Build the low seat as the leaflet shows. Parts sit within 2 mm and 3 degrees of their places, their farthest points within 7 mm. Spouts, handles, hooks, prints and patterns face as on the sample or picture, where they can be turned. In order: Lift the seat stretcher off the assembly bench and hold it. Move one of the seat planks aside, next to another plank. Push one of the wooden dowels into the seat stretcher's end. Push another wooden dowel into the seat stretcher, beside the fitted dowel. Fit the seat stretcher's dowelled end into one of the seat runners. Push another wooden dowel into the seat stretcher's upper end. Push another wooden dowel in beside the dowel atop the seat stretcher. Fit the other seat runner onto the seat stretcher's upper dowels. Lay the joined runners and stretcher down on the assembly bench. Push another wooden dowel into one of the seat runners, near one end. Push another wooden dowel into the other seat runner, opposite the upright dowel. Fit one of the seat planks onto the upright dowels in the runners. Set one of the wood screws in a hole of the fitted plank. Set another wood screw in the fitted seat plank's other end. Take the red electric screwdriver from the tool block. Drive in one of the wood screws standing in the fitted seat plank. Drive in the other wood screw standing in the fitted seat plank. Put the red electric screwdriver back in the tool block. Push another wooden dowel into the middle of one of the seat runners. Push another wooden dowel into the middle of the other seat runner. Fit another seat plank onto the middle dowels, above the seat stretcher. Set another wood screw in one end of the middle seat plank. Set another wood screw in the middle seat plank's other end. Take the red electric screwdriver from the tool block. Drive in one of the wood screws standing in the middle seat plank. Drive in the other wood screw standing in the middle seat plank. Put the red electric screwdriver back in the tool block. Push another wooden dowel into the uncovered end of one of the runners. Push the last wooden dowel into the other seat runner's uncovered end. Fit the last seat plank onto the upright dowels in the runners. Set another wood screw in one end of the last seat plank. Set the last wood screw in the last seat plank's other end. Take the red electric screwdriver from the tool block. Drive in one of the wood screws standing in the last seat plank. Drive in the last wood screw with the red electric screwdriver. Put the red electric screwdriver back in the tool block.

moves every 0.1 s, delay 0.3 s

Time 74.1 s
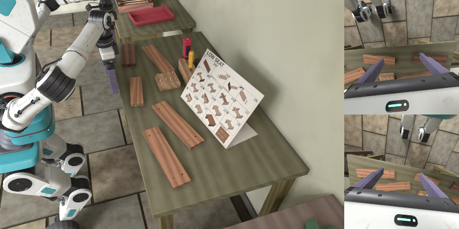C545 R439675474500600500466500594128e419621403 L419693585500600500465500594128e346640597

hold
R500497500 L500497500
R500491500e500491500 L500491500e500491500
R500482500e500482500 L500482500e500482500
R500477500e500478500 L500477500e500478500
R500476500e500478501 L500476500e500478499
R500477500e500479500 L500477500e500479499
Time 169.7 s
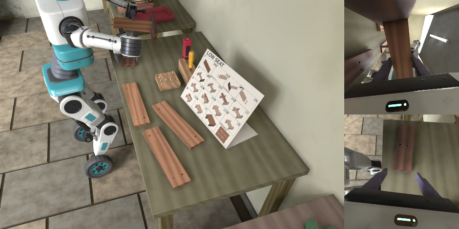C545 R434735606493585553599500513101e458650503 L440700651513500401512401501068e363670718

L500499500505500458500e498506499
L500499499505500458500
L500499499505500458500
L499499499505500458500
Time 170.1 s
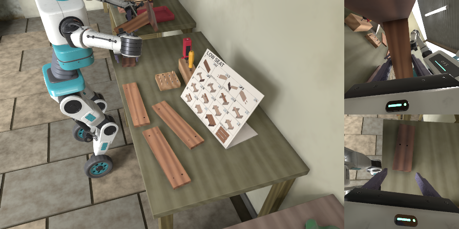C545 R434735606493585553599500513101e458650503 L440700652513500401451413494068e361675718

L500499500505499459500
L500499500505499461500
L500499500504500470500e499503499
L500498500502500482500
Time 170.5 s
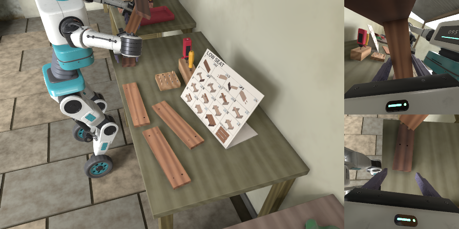C545 R434735606493585553599500513101e458649503 L440700651512500401409461489068e360678717

L500499500500500492500
hold
hold
L500498499500500500500
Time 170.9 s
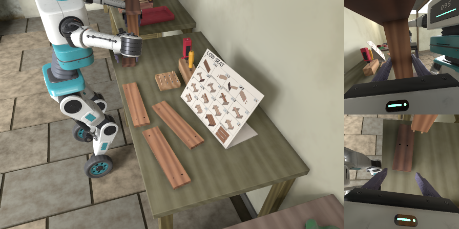C545 R434735606493585553599500513101e458649503 L441700652513500401401499487068e359681717

R500500500 L500498499500500499500
hold
hold
hold
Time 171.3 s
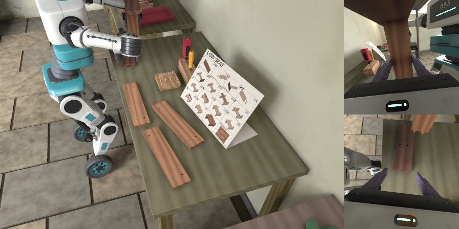C545 R434735606493585553599500513101e458649503 L441700651513500401401500487068e359681717

L493503494
L485508487500500500500
L477514480
L473517477500501500500
L478513480500501500500
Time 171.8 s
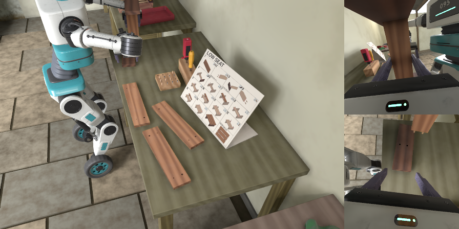C545 R434735606493585553599500513101e458649503 L440700651513500401401500487068e358681717

L486507487
L493503495
hold
L500499500
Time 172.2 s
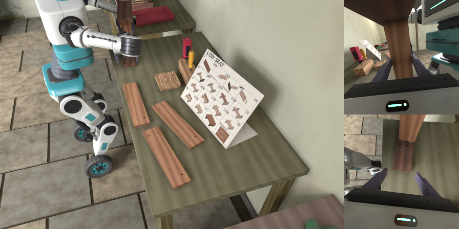C545 R434735606493585553599500513101e458649503 L430707642512501401401500488068e350683718

hold
hold
hold
L501504500500500499500
L501509500501500499500
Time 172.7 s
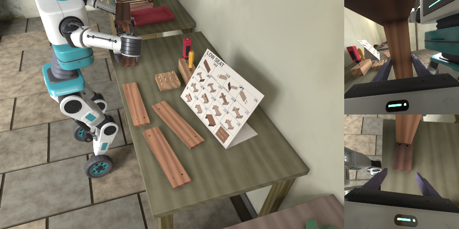C545 R434735606494585553599500513101e458649503 L428708640512501401401500488068e349684718

L501509500
L500506500
L500506500
L500506500e502500500
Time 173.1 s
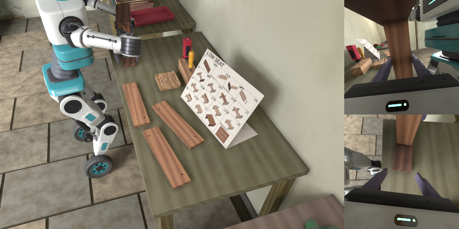C545 R434735606494585553599500513101e458649503 L428710640512502401401501488068e350685718

hold
hold
L500502499
hold
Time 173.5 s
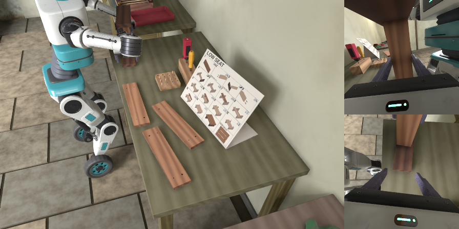C545 R434735606494585553599500513101e458650503 L428713640512502401401501488068e350685717

L500503499
L500507500
L500511500
L500514500
L500517500
L500519500
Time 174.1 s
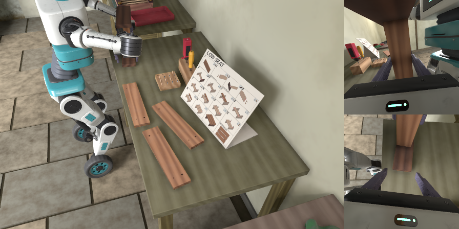C545 R434735606494585553599500513101e458650503 L428714640512502401401501488068e351685717

L500522500
L500523500
hold
hold
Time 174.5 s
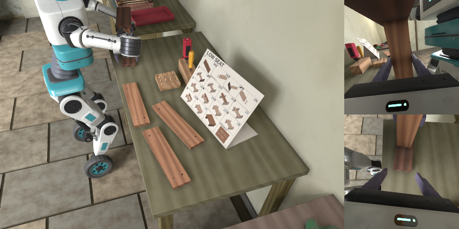C545 R433734606494585553599499513101e458650503 L428715640512499401401500488068e352687716

R504492494500500501460 L500518500
R506483488499501501460e488494478 L500513500
R508480489498506502460e488499482 L500508500
R509482494496512503500 L500502500
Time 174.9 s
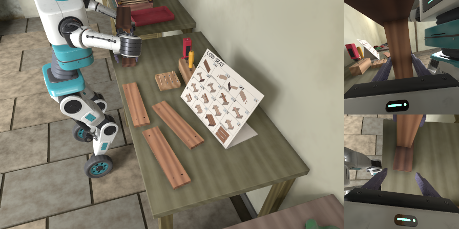C545 R433734605493585553599500513101e458650503 L428715640511498401401500489068e352688716

R510483498494515504460 L500497500
R510483499494516504460 L503491501
R509484499494517504475 L514485502501496500500
R509484499494517504500 L525480502498493500500e506494500
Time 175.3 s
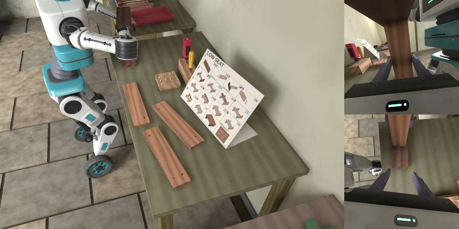C545 R437726601497587550600504500067e454648496 L428715640512499401401501488068e351688716

R510484500494516504500 L524483501497494499500e507496499
R510484500494516504500 L516489501497496500500
R509484499494516504500 L507494500496498508500
R509484500494516503500 L502497500495499518500
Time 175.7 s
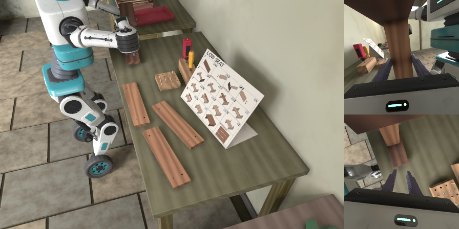C545 R441719601503591542596509474036e456642501 L435709641519501402402500481068e352685717

R509484499494516504500 L500498500493500528500
R509484499494516504500 L500498500491500535500
R509484499494516504500 L500498500491500538500
R508484499494516504500e500483514 L499498500490500539500e505489503
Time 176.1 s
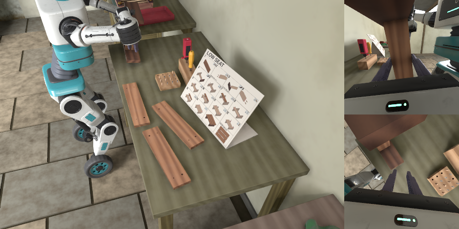C545 R445712601506594533588511453036e457636506 L438708641521500402403485479068e353684717

R508483499494516503500 L500498500490500539500
R508483499494517503500 L500499500491501539500
R508484499494517504500 L500498500491501539500
R508484500495516504500 L500498500491500537500
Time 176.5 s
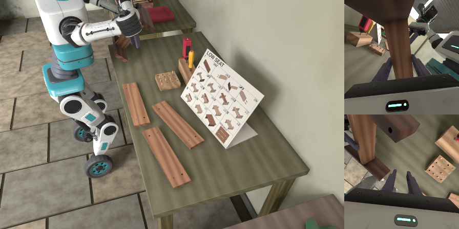C545 R449704601507597521571510430036e457629512 L438708641522499402435426486068e355680718

R507484500495516504500 L499498499493500527500
R506485501494516504500 L499498500495500516500
R505487503494516504500 L500498500497500508500
R504489506494515503500
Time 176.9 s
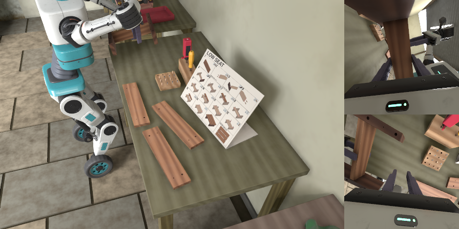C545 R453697600505599511550507414036e457624517 L438708641521500402487401497068e357676719

R502490513496512502500
R499491523498508502500 L499498500499500500500
R495497536e499492539
R490503546
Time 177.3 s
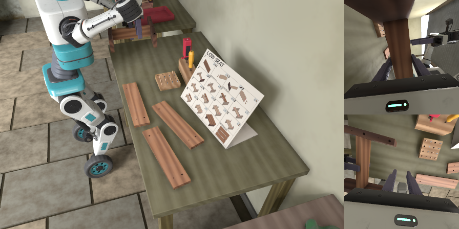C545 R455691602501600502528501404036e457620525 L438708641522499402498400500068e357676719

R488506550
R488506551
R488506551
R488506549
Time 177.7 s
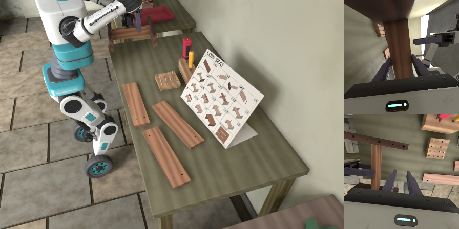C545 R452690619500600500523500403036e456617542 L438708641522499402499400501068e357676719

R490505537
R494502523
R498500511 L500498499
R500500503
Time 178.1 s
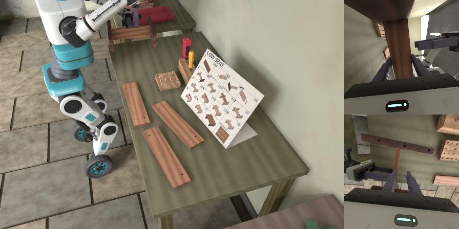C545 R447693641499600500523500403036e453619564 L438708641522499402499400501068e357676719

hold
R500500499500500500500
hold
hold
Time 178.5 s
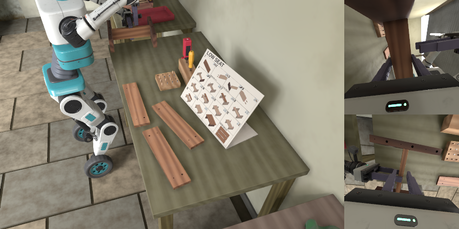C545 R446694645500600500523500403036e451620570 L438708641522499402499400501068e357676719

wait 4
R499508500500501500500
R499517500500502500500
R499526500500502499500
R498530499500502499500
R499530499
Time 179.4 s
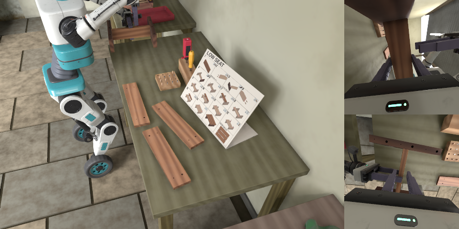C545 R446694645500600500523500403036e451621570 L438708641522499402499400501068e357676719

R500527500
R500520500
R499513500
hold
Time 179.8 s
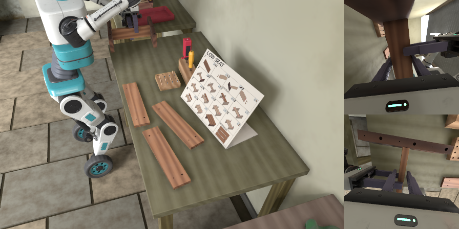C545 R446707645500600500520500402036e453625571 L438708641522499402499400501068e357676719

hold
R500500500500500500473
hold
hold
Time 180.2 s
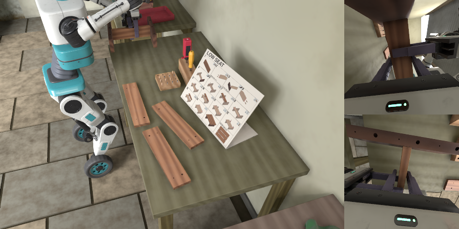C545 R446713645500600500520500402036e454628572 L438708641522499402499400501068e357676719

hold
hold
hold
L500499499500500501518
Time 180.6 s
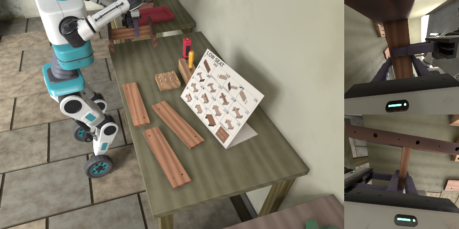C545 R446714645500600500520500402019e454628572 L438708641522499402499400501068e357676719

hold
L500499499500500500500
hold
hold
hold
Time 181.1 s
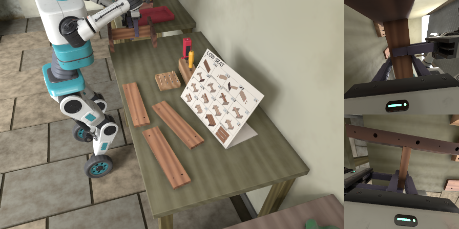C545 R446714645500600500520500402020e454629572 L438708641522500402499400500068e357675719

R500497499500498501500 L498501506
R500499499500494501500 L495501517
R500501498500489501500 L493501531e493495503
R500503497500485501500 L490500542e493493504
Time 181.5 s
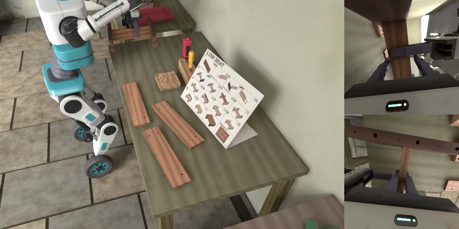C545 R446714645501600500521500402020e454628572 L438707641521499402499400501086e357675719

R500504496500482501500e502502497 L489500549
R500505495500482501500e502502498 L488500552
R500505495500482500500e503503497 L488500552
R500505495499482500500e504507497 L488500551
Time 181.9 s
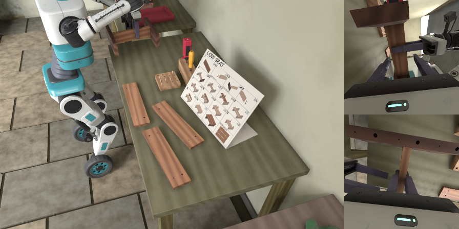C545 R446716644501600500536500407020e455630571 L436708654522499402499400500086e354673720

R500505496499482501500e504508498 L489500545501501500500
R500505496499483501500 L491498537503503499500
R500505496500483501500 L494497525507505497500
R500504496500482501500 L496499513511508494500
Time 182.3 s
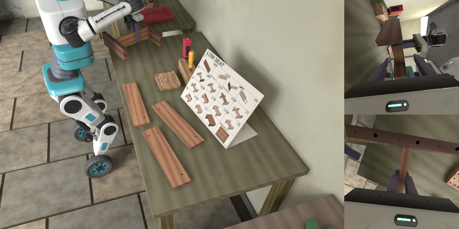C545 R446720642501600500565500424020e456632570 L430708679522500402499400500086e353673721

R500504495499482500500 L497499505513510493500
R500505495499482500500 L498499503514510493500
R500505496499482500500 L498498503515510493500
R500504496499482501500 L498498502515510493500
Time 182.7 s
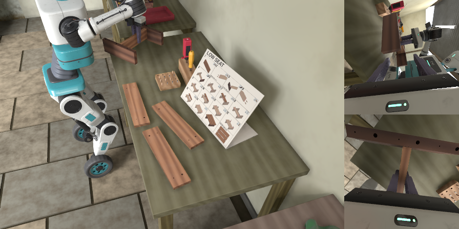C545 R446723640500600501583500445020e458635568 L427707689513511402493401488086e358671720

R500504496499482500500 L499498502515510493500
R500505496499483500500 L499498503514510493500
R500505495499483500500 L499497503514510494500
R501505495499482500500 L499497504514510494500
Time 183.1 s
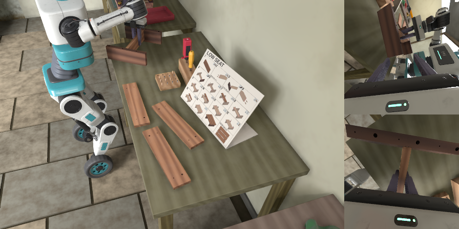C545 R447726639500600501596500471020e459638567 L427706690501532405479407469086e362665719

R501505495499482500500 L499497504515510493500
R500506495499482500500 L499498504515509493500
R500505495499482500500 L499498505514509493500
R500505495499482500500 L500497505514510493500
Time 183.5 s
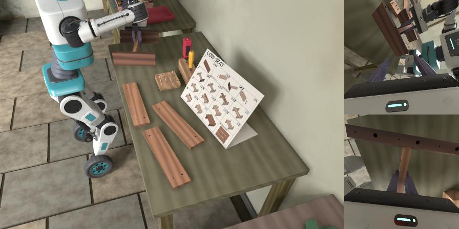C545 R447729637500600501600500496020e461641566 L426705692492550413466417455086e364658719

R501508495499485500500 L500497505514510493500
R501514493499489500500 L500497505514510493500e497481499
R501516493499493500500e501505500 L500496505514510494500e497481498
R500514495 L501496505514510494500e496487499
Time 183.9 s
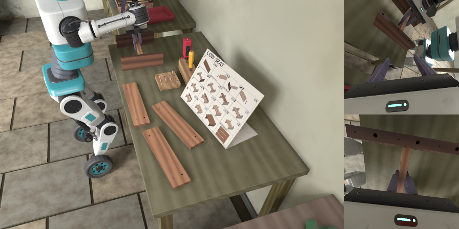C545 R447734635500600501596500528020e462643564 L426704694487571431449435444086e364651719

R500510498 L501496506514509493500e494488500
R499510500499500499500 L501496506515509493500
R500507500 L501495506515510493500
R500502500 L501495506514510493500
